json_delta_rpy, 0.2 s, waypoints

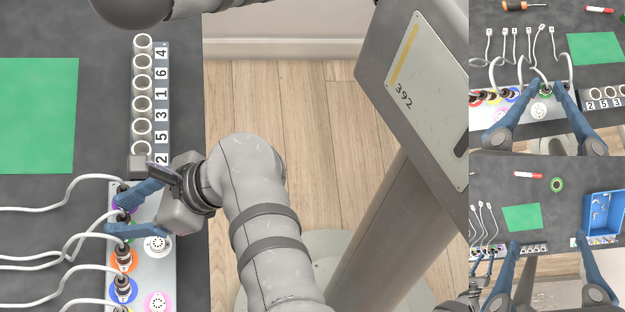R 461 -525 321, 0 0 -100, -38 -93 0, 124. L 472 -129 94, 53 -37 -77, -62 -78 -5, 29. Camera 591 301 1097, -27 -39 -88, -89 46 6

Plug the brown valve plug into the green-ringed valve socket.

{"right": {"position": {"x": 0.0, "y": -0.1, "z": 0.0}}, "left": {"position": {"x": -31.0, "y": 27.2, "z": 40.0}, "rotation": {"roll": 0.1, "pitch": -0.1, "yaw": 0.0}}}
